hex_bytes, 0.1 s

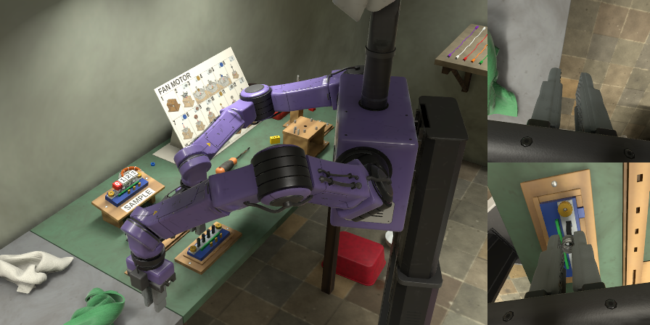R -134 999 1194, 0 100 0, -82 0 57, 13. L -204 956 892, 0 100 0, 82 0 -57, 19. Base. Camera 1916, -1 55 83, 100 1 0

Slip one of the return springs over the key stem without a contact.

7FB7FD87380780B80CFFF800800800800800800CC4800800800
